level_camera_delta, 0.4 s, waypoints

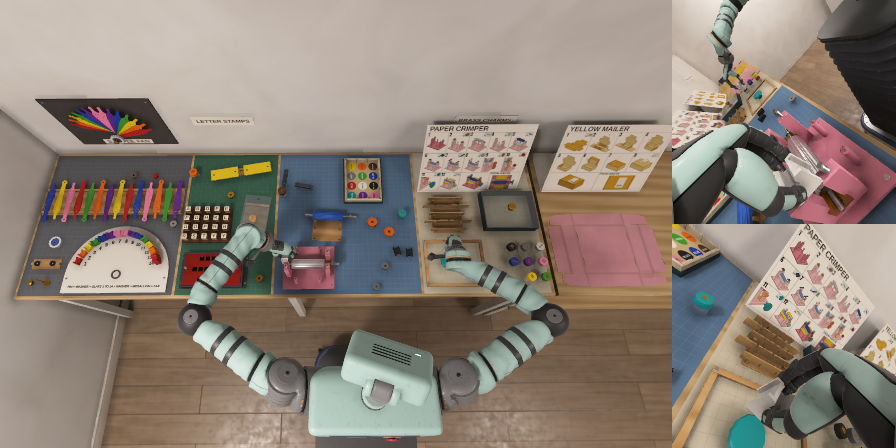R 410 1289 409, 0 100 0, 39 0 92, 18, tips 13 23 104, 20 54 105, 6 54 105. L -175 1267 374, 0 100 -1, -100 0 2, 18, tips 13 -22 104, 20 -53 105, 5 -53 105. Base. Camera 1420, 0 93 37, 100 0 0

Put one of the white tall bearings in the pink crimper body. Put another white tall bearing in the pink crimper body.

R400490492499450501485t502520493i498490497m499490496 L500504500500500500485t502480493i499509497m500510496 B500500500
